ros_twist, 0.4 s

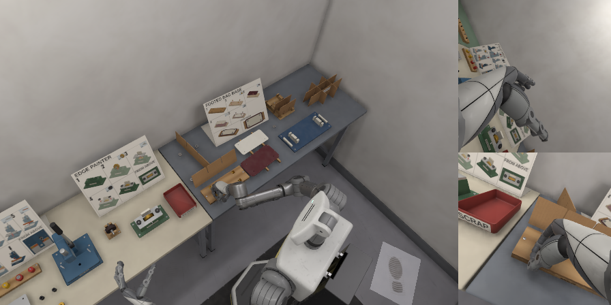R 597 -117 24, 8 25 -97, 97 -25 1, 0, tips 19 44 122, 19 58 123, 7 47 75, -11 44 67. L 508 452 488, 57 -81 17, -82 -57 2, 104, tips 9 10 133, 25 -112 135, 7 -113 135, -11 -113 131. Base. Camera 96 518 1735, 31 -45 -84, -79 -62 4

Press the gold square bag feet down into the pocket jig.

right_twist: {linear: {x: 0.000, y: -0.001, z: 0.006}, angular: {x: 0.06, y: -0.03, z: 0.02}}
right_gripper: {position: 0.000}
right_thumb: {thumb_x: 0.000, thumb_y: -0.005, thumb_z: 0.001}
right_index: {index_x: 0.001, index_y: 0.001, index_z: 0.001}
right_middle: {middle_x: 0.000, middle_y: 0.002, middle_z: -0.010}
right_ring: {ring_x: 0.000, ring_y: 0.001, ring_z: -0.004}
left_twist: {linear: {x: 0.000, y: 0.000, z: 0.000}, angular: {x: 0.00, y: 0.00, z: 0.00}}
left_gripper: {position: 0.104}
left_thumb: {thumb_x: 0.000, thumb_y: 0.000, thumb_z: 0.000}
left_index: {index_x: 0.000, index_y: 0.000, index_z: 0.000}
left_middle: {middle_x: 0.000, middle_y: 0.000, middle_z: 0.000}
left_ring: {ring_x: 0.000, ring_y: 0.000, ring_z: 0.000}
cmd_vel: {linear: {x: 0.000, y: 0.000}, angular: {z: 0.000}}
